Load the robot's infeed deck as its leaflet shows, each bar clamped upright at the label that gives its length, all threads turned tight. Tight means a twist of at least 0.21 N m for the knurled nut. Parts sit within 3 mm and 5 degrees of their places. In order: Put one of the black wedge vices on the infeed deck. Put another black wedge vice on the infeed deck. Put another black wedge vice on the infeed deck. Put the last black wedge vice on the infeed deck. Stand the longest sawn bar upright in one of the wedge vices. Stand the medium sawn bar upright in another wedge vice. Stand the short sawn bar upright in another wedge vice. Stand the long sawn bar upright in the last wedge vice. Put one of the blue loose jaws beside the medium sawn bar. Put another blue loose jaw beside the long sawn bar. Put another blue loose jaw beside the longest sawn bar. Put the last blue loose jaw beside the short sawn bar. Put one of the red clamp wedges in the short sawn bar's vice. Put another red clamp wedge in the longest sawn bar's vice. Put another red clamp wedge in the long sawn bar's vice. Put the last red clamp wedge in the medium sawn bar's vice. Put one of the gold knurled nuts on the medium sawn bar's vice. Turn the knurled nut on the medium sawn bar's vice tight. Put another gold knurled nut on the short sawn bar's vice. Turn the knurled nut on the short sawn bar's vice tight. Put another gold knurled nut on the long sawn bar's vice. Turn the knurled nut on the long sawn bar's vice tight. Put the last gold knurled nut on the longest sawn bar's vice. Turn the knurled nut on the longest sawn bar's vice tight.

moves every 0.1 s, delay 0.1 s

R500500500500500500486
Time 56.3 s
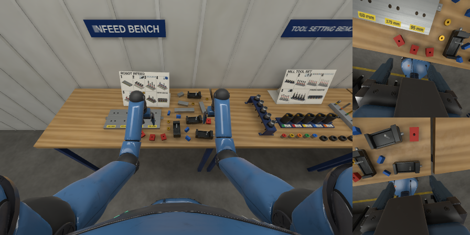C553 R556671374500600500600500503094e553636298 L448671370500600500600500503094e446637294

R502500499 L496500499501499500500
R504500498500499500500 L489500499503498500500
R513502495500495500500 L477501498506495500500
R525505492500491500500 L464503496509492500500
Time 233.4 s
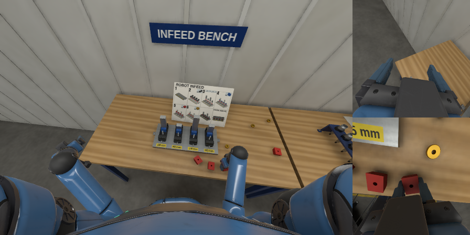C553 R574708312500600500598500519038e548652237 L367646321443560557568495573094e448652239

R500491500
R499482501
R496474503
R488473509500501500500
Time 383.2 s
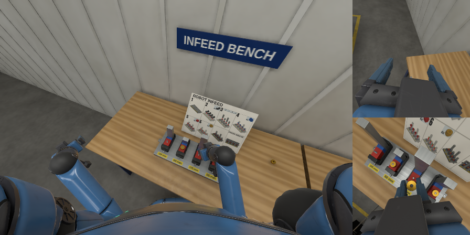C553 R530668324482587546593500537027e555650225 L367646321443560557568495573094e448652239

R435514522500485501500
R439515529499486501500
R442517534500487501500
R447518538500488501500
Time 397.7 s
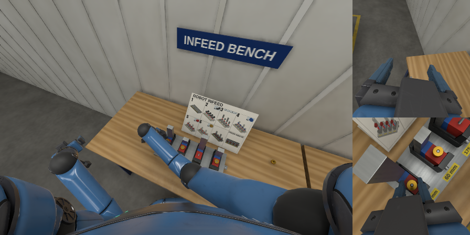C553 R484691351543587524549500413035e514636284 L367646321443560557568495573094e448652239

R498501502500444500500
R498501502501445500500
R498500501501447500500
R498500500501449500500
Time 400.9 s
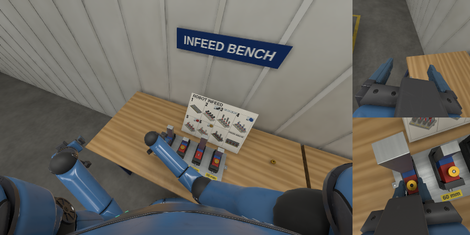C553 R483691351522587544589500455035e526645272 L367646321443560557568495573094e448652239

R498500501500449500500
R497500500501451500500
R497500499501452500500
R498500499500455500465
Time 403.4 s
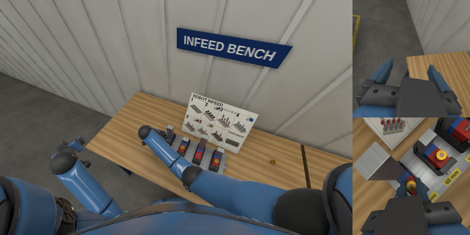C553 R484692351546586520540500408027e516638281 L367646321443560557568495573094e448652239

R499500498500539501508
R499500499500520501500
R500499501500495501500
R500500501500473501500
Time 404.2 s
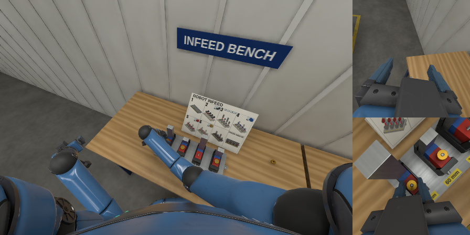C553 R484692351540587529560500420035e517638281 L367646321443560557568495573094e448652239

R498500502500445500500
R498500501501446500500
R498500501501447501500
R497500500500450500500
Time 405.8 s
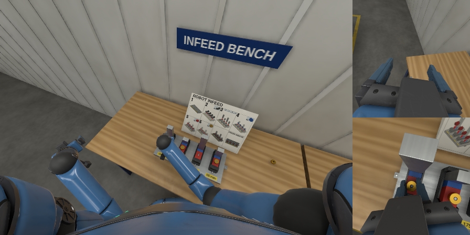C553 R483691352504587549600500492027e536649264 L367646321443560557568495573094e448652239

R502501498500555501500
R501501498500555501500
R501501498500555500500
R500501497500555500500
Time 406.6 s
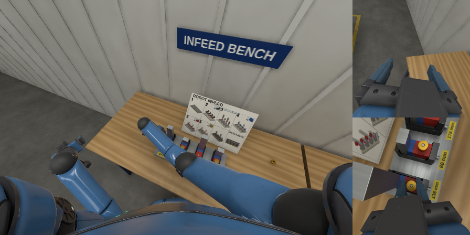C553 R484692350550587498498499400027e509628292 L367646321443560557568495573094e448652239

R500499502501477500500
R499500501501460501500
R499500502500449501500
R500500502500445500500
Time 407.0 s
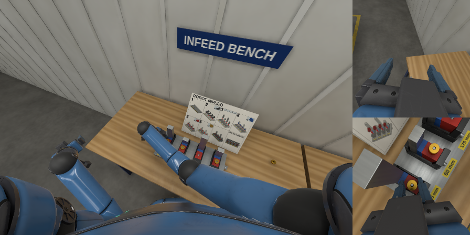C553 R484692350545587518538500407035e513634286 L367646321443560557568495573094e448652239

R499500502501445500500
R498500502501445500500
R498500502501445500500
R498500501501447500500
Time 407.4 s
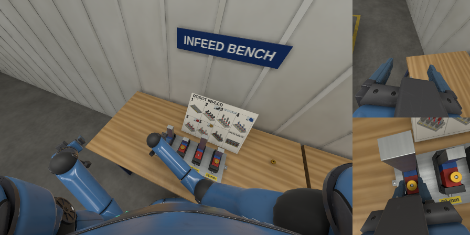C553 R483692351516587546594500466035e528646270 L367646321443560557568495573094e448652239

R498500500501450500500
R497500500500452500500
R497500499500454500465
R498499500501459500500
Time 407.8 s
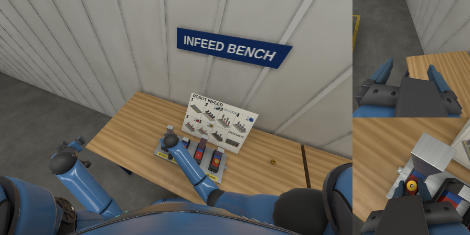C553 R482692351480587545592501540035e540650261 L367646321443560557568495573094e448652239

R499500499501466500500
R499500500500485500500
R500500500500509500500
R501500501500529499500
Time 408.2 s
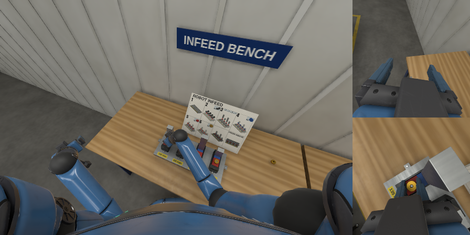C553 R481692351465587536573501569027e543651262 L367646321443560557568495573094e448652239

R502500501500540499500
R502500500500545500500
R502501500500548500500
R502501500499550500500
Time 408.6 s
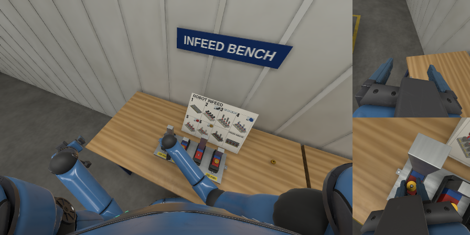C553 R483692352493587549599500515027e540650262 L367646321443560557568495573094e448652239

R502501499499552501500
R502501498500555500500
R502501498500555500500
R501501498500555500500
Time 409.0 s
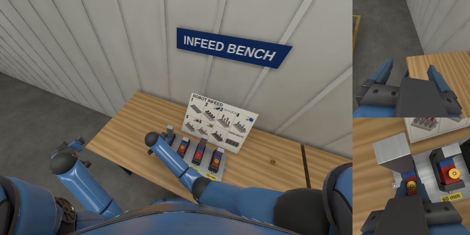C553 R484692351531587539579499439027e526645272 L367646321443560557568495573094e448652239

R500500497500555500500
R500500497500554500510
R499500498500544500508
R499499498500531500500
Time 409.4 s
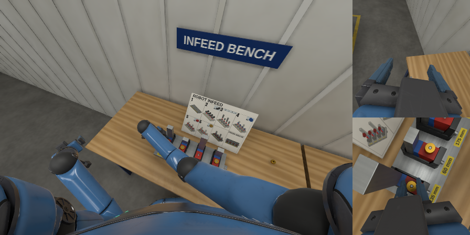C553 R484692350550587505511499401027e511632288 L367646321443560557568495573094e448652239

R499499499501517500500
hold
hold
hold
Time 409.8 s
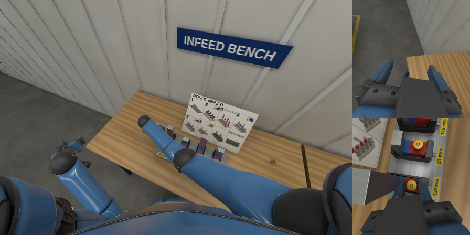C553 R484692349550586495490500401035e508625295 L367646321443560557568495573094e448652239

hold
R500500500
hold
hold
R500500501500489501500
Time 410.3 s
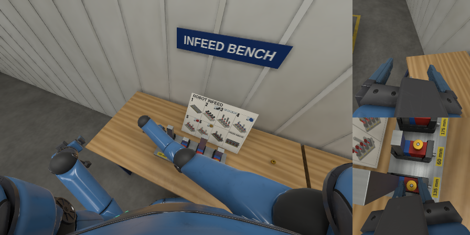C553 R484692350550586495490500400035e508625295 L367646321443560557568495573094e448652239

R500500501500475501500
R500500501500461500500
R500500502500451500500
R499500502500446500500
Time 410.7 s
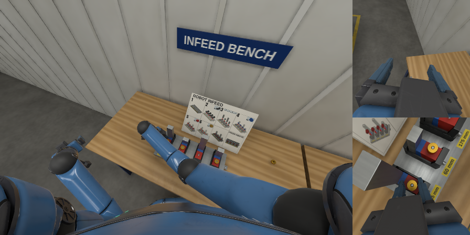C553 R484692350546587516534500406035e512633287 L367646321443560557568495573094e448652239

R499500502501445500500
R498500502501445500500
R498500502501445500500
R498500501500447500500
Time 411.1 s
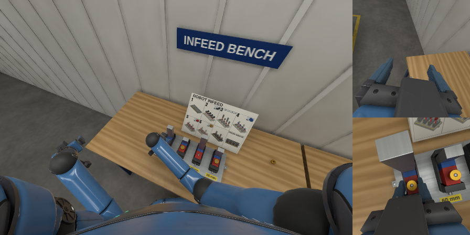C553 R483692351518587546593500462035e527646271 L367646321443560557568495573094e448652239

R498500500500449500500
R497500500501451500500
R498500500501453500500
R498500500500458500465
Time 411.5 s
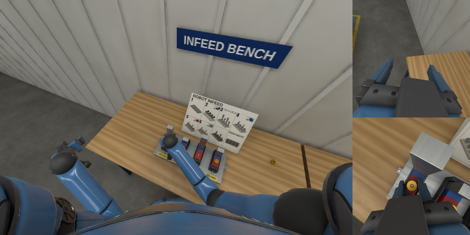C553 R482692351482587546593500537035e540650261 L367646321443560557568495573094e448652239

R499500499500465500500
R499500499501480500500
R500500500500504500500
R501501501499525500500
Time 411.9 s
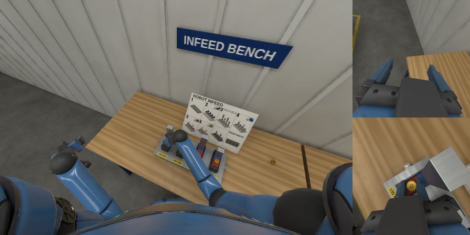C553 R482692351465587536572500570027e543651262 L367646321443560557568495573094e448652239

R502501501500538500500
R502501501500544500500
R502501500499548500500
R502501500499550500500
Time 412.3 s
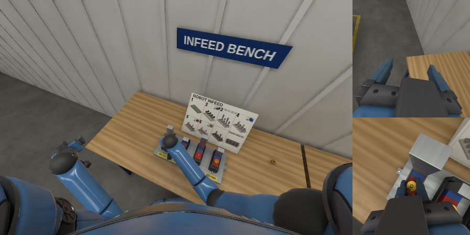C553 R482692352491587549598500518027e540650262 L367646321443560557568495573094e448652239

R502501499499551500500
R502501499500553500500
R502501498500555500500
R501501498499555500500
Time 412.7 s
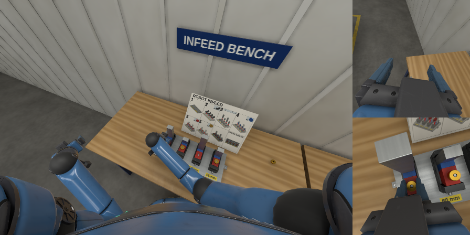C553 R484692351529587541582500443027e527646271 L367646321443560557568495573094e448652239

R501501497499555500500
R500501497500554500510
R499501498500546500508
R499501498500533500500
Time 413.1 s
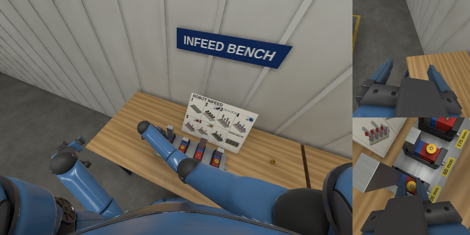C553 R484692350550586507514500401027e511632287 L367646321443560557568495573094e448652239

R499500500500511501500
R500499501500487501500
R500499500500467501500
R500499501500455500500
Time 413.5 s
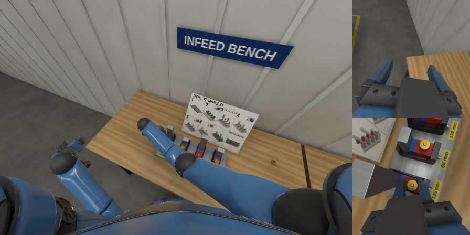C553 R484692350549587505512500401035e510628291 L367646321443560557568495573094e449652239

R500500502500449500500
R499500502500448500500
R498500502501448500500
R498500502501448500500
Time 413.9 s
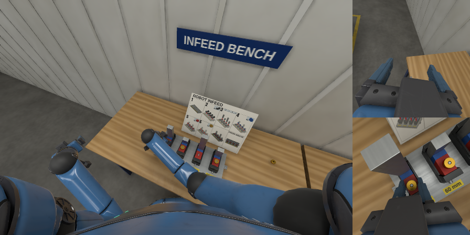C553 R483692351531587538577500436035e521642276 L367646321443560557568495573094e448652239

R498501502500448500500
R498500501500448500500
R498500500501449500500
R498500499501451500465
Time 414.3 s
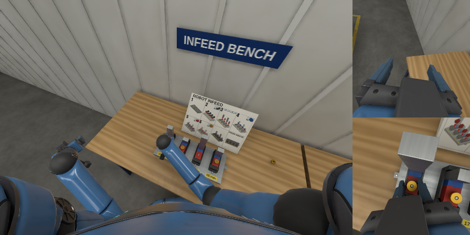C553 R482692351495587549600500510035e536649264 L367646321443560557568495573094e448652239

R498500499501458500500
R498499500500468500500
R499500500500486500500
R500500501500509500500
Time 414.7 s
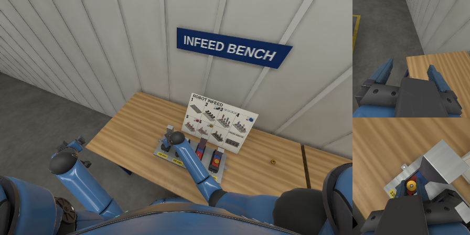C553 R482692351469587539579501561027e542651261 L367646321443560557568495573094e448652239

R501500501500528500500
R501500501500540500500
R502500501500547499500
R502500501500550500500
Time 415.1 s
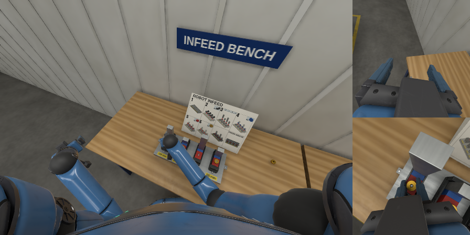C553 R482692351490587549598500519027e540650262 L367646321443560557568495573094e448652239

R502500500500551500500
R502500500500552500500
R502500499500553500500
R501501499500552500500
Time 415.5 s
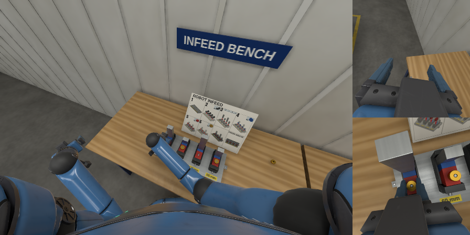C553 R484692351528587541583500444027e527646271 L367646321443560557568495573094e448652239

R501501498500552500500
R501501498500552500500
R500500498500547500510
R500500498500537500508
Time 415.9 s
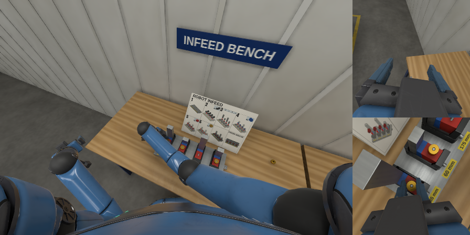C553 R484692350549587510520500402027e512633286 L367646321443560557568495573094e448652239

R499500499500519501500
R500499500500496501500
R500499500500475500500
R500500501500459500500
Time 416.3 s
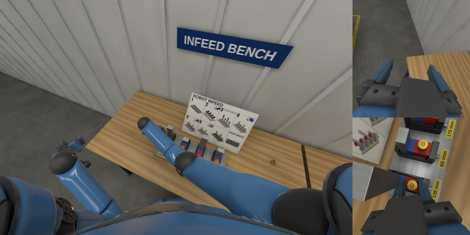C553 R484692350549587503506500400035e509628292 L367646321443560557568495573094e448652239

R500500502500451500500
R500500502500448500500
R499500503501447500500
R498500502501448500500
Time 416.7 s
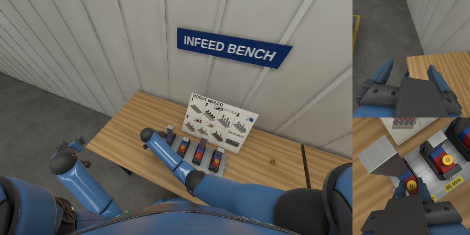C553 R484692351534587535572500430035e520641278 L367646321443560557568495573094e448652239

R498500501500448500500
R498500501500448500500
R498500500501449500500
R497500500501451500500
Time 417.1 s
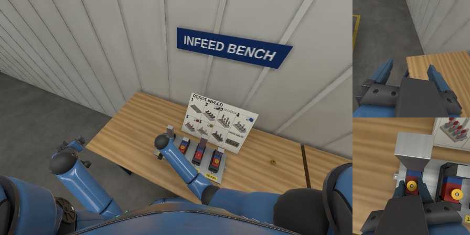C553 R483692351499587549600500502035e535649265 L367646321443560557568495573094e448652239

R498500500500455500465
R498500500500463500500
R499501499501473500500
R499500499501487500500
